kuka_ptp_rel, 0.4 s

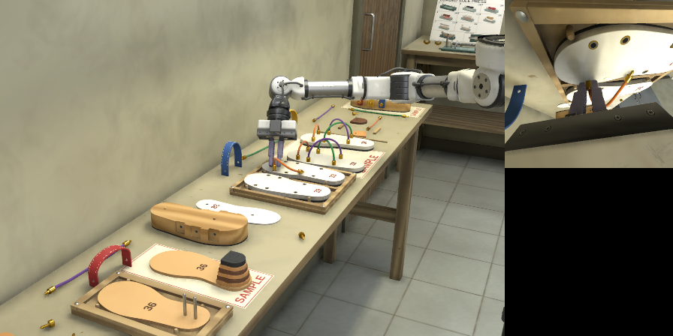R joints 46 75 -86 76 -70 84 104, 797 45 51, -18 55 -82, -97 -26 5, 11. Torso joints 669. Base. Camera 149 1473 659, 42 -83 -37, -89 -45 0

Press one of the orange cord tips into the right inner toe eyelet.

PTP_REL {A1 0.02, A2 -0.08, A3 -0.04, A4 -0.18, A5 -0.04, A6 0.00, A7 -0.21}
GRIP(0.4)
